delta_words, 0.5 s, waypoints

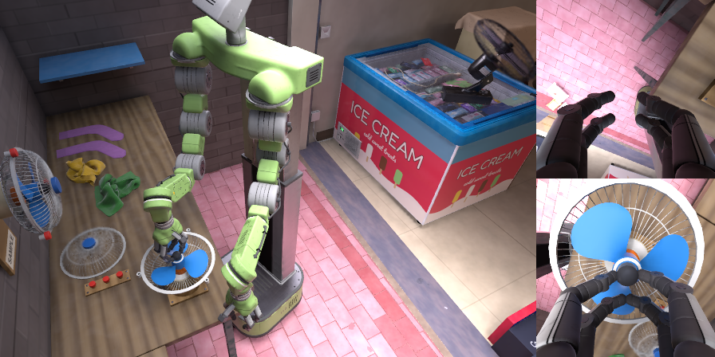R -327 1014 734, 0 100 0, -61 0 -79, 24, tips 18 -17 146, 18 23 147, -18 7 142, -18 -6 142. L -79 1072 528, 0 100 1, -78 -1 63, 30, tips 18 23 147, 18 -23 147, -18 -23 146, -18 23 147. Base. Camera 1196, 0 68 74, 100 0 0

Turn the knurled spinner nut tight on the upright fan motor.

R right 1 down 1 away 1 tipaway 0 open 13t500492500i500507499m500512502r500487502 L right 0 open 1t500500500i500500500m500500500r500500500 B500500500
